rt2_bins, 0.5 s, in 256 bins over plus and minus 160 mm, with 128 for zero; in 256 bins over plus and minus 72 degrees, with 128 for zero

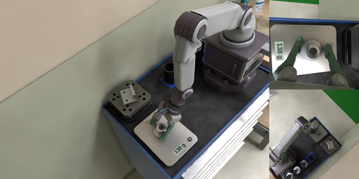R 451 2 48, 51 -13 -85, -25 -97 0, 66. Camera 681 325 833, -29 -55 -78, -76 63 -16

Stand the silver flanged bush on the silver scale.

0 128 128 139 128 128 128 86
